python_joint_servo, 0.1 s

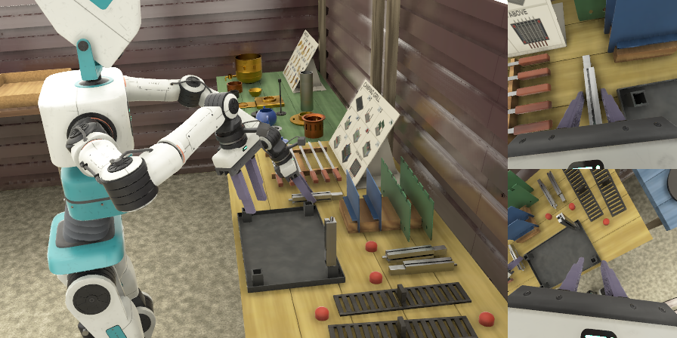R joints 116 78 -100 124 -87 90 93, 405 -341 274, 24 0 -97, -72 -67 -18, 42. L joints 81 9 -118 51 -102 38 46, 694 88 19, 49 -10 -87, -19 -98 0, 42. Torso joints 393. Base. Camera 139 -1500 920, 20 88 -43, 97 -25 -6
right.servo_j([2.018, 1.370, -1.742, 2.167, -1.521, 1.569, 1.625])
right.gripper.move(0.042)
left.servo_j([1.419, 0.162, -2.060, 0.895, -1.775, 0.657, 0.800])
left.gripper.move(0.042)
torso.move(0.393)
base.move(0.000, 0.000, 0.000)

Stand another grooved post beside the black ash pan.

left.gripper.move(0.000)
